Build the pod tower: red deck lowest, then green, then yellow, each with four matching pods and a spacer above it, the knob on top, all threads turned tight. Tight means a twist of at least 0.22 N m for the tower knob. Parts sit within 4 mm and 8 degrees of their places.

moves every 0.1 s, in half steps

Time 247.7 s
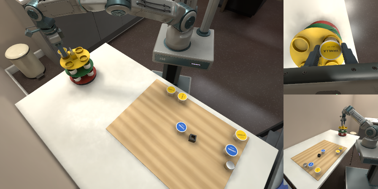C557 R389641415500600499445501583049e475572405

R500500500500500500511
hold
hold
hold
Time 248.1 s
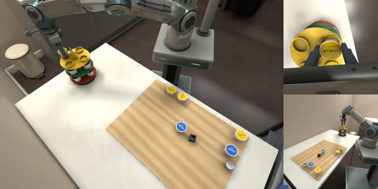C557 R389641415500600499445501583049e475572405

hold
hold
R500488500
R500470500
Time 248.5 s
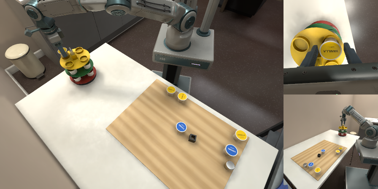C557 R389641415501600499445501583060e475572405

R502442499
R504416499
R526418488
R563450470498500501500e565440463
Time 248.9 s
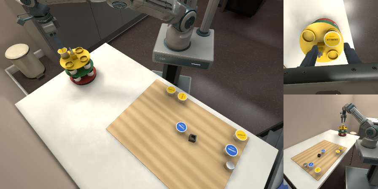C557 R392625414500600499445501583060e478566407

R594486451498498501500e592432443
R604504446500498503500e602434445
R604512451500498503500e599440458
R602516453498498501500e594446469
